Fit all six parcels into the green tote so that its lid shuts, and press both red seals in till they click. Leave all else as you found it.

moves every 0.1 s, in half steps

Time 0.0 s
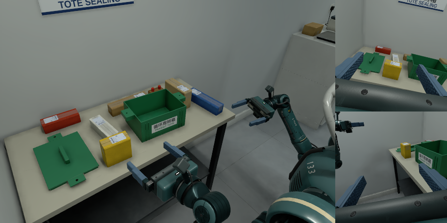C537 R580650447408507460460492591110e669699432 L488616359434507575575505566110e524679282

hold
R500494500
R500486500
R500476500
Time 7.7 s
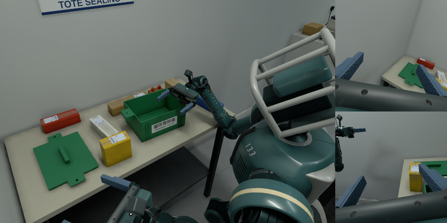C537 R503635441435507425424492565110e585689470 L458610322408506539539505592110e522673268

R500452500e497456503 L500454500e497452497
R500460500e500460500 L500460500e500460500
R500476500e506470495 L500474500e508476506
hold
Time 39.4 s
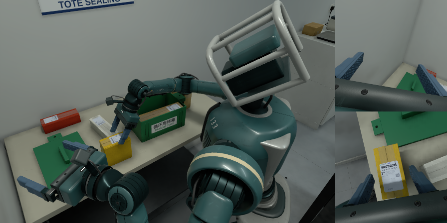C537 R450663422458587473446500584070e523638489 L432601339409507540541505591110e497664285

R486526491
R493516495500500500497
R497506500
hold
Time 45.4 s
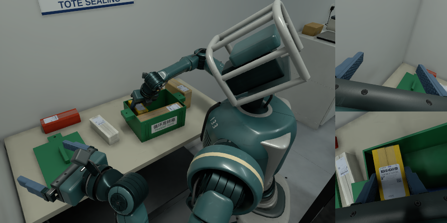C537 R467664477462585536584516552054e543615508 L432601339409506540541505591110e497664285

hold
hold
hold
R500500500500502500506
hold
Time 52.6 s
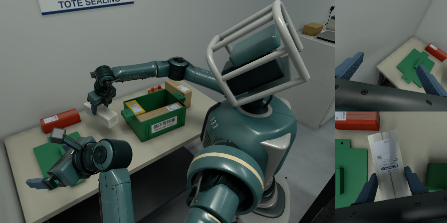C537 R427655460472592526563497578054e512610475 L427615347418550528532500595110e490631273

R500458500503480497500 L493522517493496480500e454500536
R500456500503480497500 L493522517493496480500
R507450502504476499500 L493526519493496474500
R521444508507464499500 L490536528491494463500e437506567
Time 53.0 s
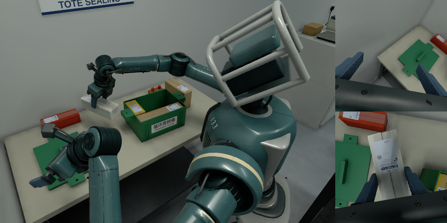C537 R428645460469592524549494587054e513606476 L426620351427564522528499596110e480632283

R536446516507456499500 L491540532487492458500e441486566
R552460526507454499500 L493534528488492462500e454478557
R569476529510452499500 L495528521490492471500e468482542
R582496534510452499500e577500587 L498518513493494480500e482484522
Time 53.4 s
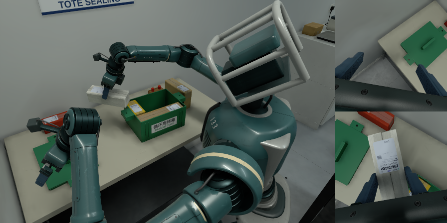C537 R439636465463591518517487598054e524602490 L424628357447584512522500598110e469629295

R591508539508454500500 L498508507496498490500
R598514541508454500500
R598518541508452500500 L500502500
R597518542508452500500 L501502499500500500500
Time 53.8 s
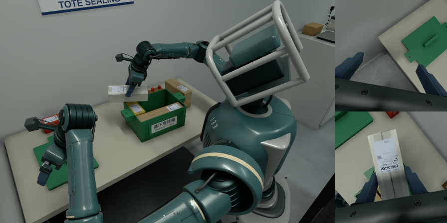C537 R460639473457590510481480596054e545606508 L423629357451587510521500598110e468628296

R594518539508456500500 L500500500
R583514533507462499500
R565512528507468499500
R543508518504478499500
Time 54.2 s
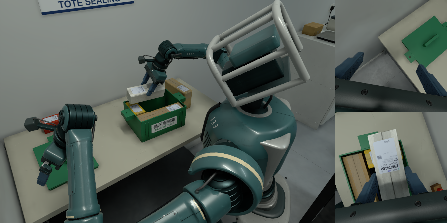C537 R478642481455589503454474585054e566611516 L423629357451587510521500598110e468628296

R524504508501490499500
hold
hold
R500500500500500500500
hold
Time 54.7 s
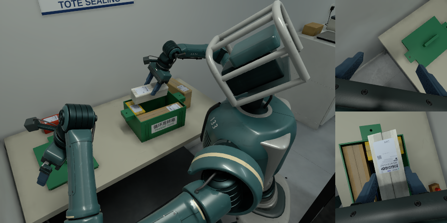C537 R481643482455589501449474582054e569612517 L423629357451587510521500598110e468628296

R503500506
R506502513
R513504526499500501500
R522510542499498501500
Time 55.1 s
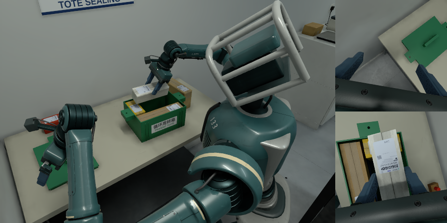C537 R482643485455589501449474582054e572613518 L423629357451587510521500598110e468628296

R524516545499498501500
R517524534
R510534520499500501500
R504548510
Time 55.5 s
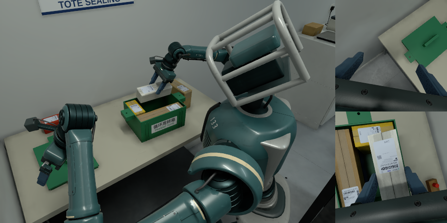C537 R486649493454589499449474582054e581616518 L423629357451587510521500598110e468628296

R500558503e511510501
R499570501
R499574501
R500578503
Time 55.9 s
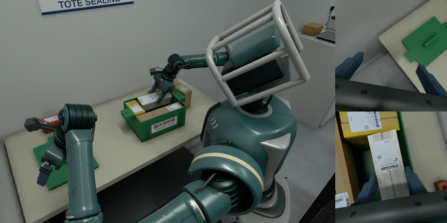C537 R486664493454589499449474582054e582619518 L423629357451587510521500598110e468628296

R500570503
R499554501
R499536501
R500520500
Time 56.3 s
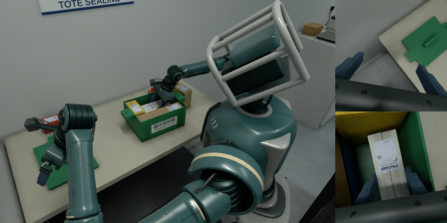C537 R486677494454589499449474582054e582623518 L423629357451587510521500598110e468628296

R500510500
hold
hold
hold
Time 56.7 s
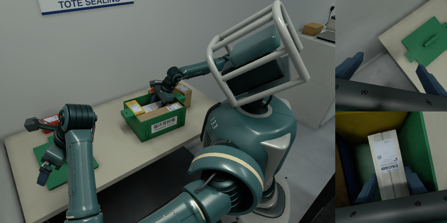C537 R486678494454589499448474582054e582623518 L423629357451587510521500598110e468628296

R501502499500502500506
R500500500
hold
hold
R500496500
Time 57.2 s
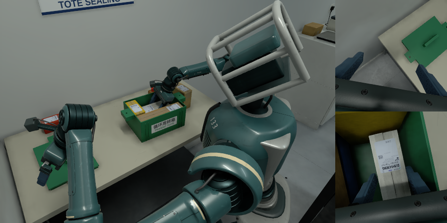C537 R486678494454589500449474582060e582623518 L423629357451587510521500598110e468628296

R500492500
R500484500
R500472500
R500468500
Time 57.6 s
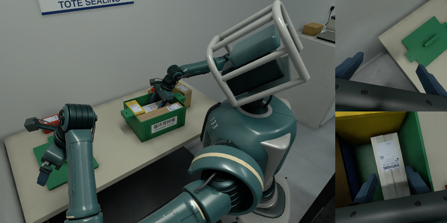C537 R486675494454589500449474582060e582622518 L423629357451587510521500598110e468628296

R500474500
R500482500
hold
hold
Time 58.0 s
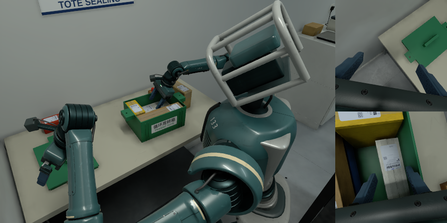C537 R486670494454589500449474582060e582621518 L423629357451587510521500598110e468628296

hold
R500490500
R499478499500498500500
R499458496497498500500
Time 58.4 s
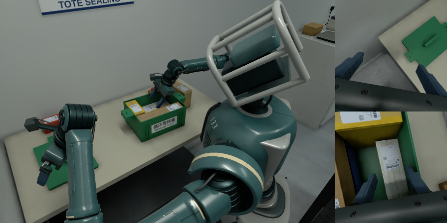C537 R486668494454589499449474582060e582621518 L423629357451587510521500598110e468628296

R496440490493496498500e493480498
R491430478485492498500e486476499
R485426465476490497500
R482434459472488496500
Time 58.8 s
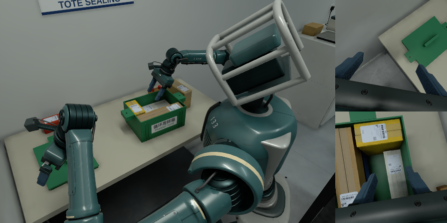C537 R484654489456589487445484582060e579617518 L423629357451587510521500598110e468628296

R482446459471486494500
R487464471478490496500
R492476483487494498500
R498490491
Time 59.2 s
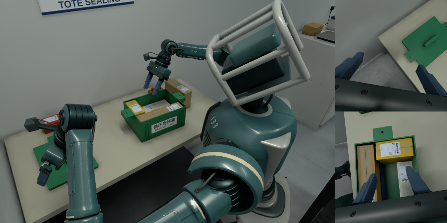C537 R481645483460587470438499579060e574615518 L423629357451587510521500598110e468628296

hold
R500500500
hold
hold
B500500495
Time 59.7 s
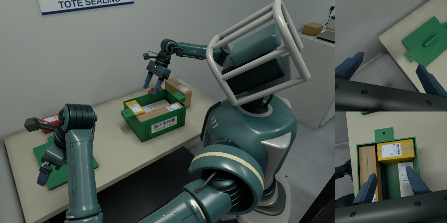C537 R481644482460587469438499579060e573615518 L423629358451587510521500598110e468628296

R500500500499500499500 B501500485
B503500474
R499502501 B504500463
B505499454
